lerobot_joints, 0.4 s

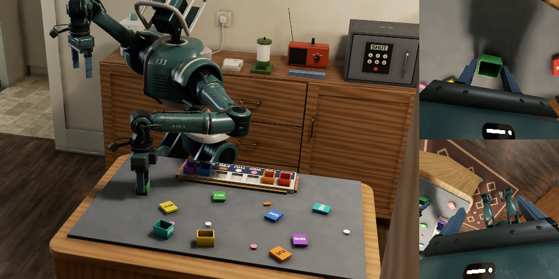R joints 132 4 -100 71 -48 98 -114, 415 31 296, 0 0 -100, 0 -100 0, 110. L joints 67 81 -62 103 87 -96 -18, 399 449 41, -1 1 -100, -62 -79 -1, 54. Torso joints 301. Base. Camera 1060 1808 905, -50 -75 -43, -84 54 3
{"right_j1.pos": 132.4, "right_j2.pos": 4.3, "right_j3.pos": -100.0, "right_j4.pos": 70.9, "right_j5.pos": -48.1, "right_j6.pos": 98.3, "right_j7.pos": -114.0, "right_grip.pos": 100, "left_j1.pos": 66.6, "left_j2.pos": 81.2, "left_j3.pos": -62.3, "left_j4.pos": 102.8, "left_j5.pos": 87.0, "left_j6.pos": -95.7, "left_j7.pos": -17.5, "left_grip.pos": 49, "t1.pos": 300.5, "forward.pos": 0.0, "left.pos": 0.0, "turn_left.pos": 0.0}

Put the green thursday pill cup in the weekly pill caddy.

{"right_j1.pos": 132.4, "right_j2.pos": 4.3, "right_j3.pos": -100.0, "right_j4.pos": 71.0, "right_j5.pos": -48.1, "right_j6.pos": 98.3, "right_j7.pos": -114.0, "right_grip.pos": 100, "left_j1.pos": 66.9, "left_j2.pos": 81.3, "left_j3.pos": -62.1, "left_j4.pos": 103.0, "left_j5.pos": 87.1, "left_j6.pos": -96.1, "left_j7.pos": -17.5, "left_grip.pos": 38, "t1.pos": 300.6, "forward.pos": -0.2, "left.pos": 0.1, "turn_left.pos": 0.0}
